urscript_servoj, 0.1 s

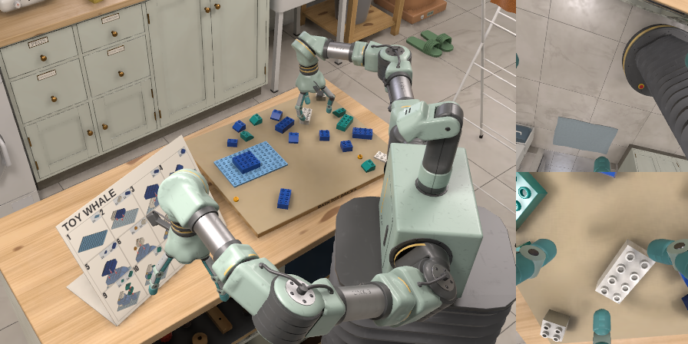R joints 87 92 -93 75 -127 113 134, 281 -692 946, -14 1 -99, 98 -13 -14, 86, tips 0 -51 147, 44 25 146, -44 25 147. L joints 124 36 -103 86 -107 123 -84, 507 219 1199, 0 0 -100, 0 -100 0, 142, tips 0 82 147, 71 -41 147, -71 -41 147. Torso joints 388. Base. Camera 300 1015 2253, 7 -73 -68, -99 -10 1
servoj([1.5252, 1.6088, -1.6312, 1.3109, -2.2155, 1.9636, 2.3301]) # right
rq_move(101) # right
set_thumb([0.000, -0.051, 0.147]) # right
set_index([0.044, 0.025, 0.146]) # right
set_middle([-0.044, 0.025, 0.147]) # right
servoj([2.1558, 0.6316, -1.7953, 1.5004, -1.8619, 2.1519, -1.4648]) # left
rq_move(0) # left
set_thumb([0.000, 0.082, 0.147]) # left
set_index([0.071, -0.041, 0.147]) # left
set_middle([-0.071, -0.041, 0.147]) # left
set_torso([0.388])
set_base([0.000, 0.000, 0.0000])

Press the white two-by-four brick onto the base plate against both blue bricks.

servoj([1.5175, 1.6118, -1.6434, 1.3110, -2.1869, 1.9262, 2.3463]) # right
rq_move(100) # right
set_index([0.044, 0.026, 0.146]) # right
set_base([0.000, 0.000, 0.0004])
